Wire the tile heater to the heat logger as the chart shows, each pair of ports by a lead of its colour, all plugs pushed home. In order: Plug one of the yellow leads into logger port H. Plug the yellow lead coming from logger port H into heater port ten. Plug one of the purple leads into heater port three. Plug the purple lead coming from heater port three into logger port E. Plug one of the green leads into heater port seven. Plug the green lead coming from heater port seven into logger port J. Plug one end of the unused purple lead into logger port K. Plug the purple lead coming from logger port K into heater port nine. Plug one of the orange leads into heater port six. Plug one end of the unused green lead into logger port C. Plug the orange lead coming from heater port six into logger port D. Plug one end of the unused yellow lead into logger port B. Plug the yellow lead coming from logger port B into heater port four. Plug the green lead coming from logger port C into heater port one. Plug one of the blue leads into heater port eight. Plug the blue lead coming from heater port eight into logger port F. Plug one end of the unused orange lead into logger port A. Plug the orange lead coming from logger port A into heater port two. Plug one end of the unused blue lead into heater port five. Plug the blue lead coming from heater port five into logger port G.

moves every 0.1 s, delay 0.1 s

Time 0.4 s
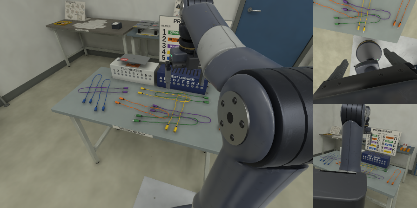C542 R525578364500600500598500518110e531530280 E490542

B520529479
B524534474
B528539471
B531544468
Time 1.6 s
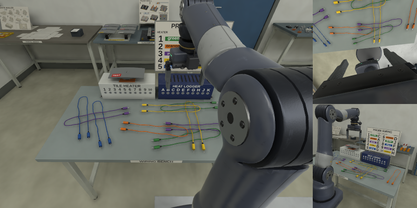C542 R526578363501600500598499518110e538529276 E490542

B534548464
B531544468
B529540470
B525535474
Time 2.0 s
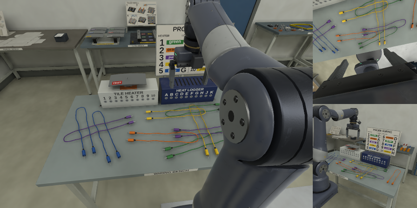C541 R529577364500600500598500518110e539529279 E490542

B520529479
B515523483
B510515489
B505507494
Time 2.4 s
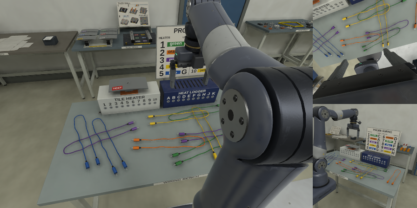C542 R530577364500600500598500518110e538529280 E490542

hold
hold
hold
hold
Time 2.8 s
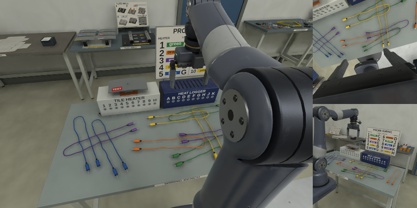C541 R529577364500600500598500518110e536529281 E490542

hold
hold
E501506
E504522
E507536
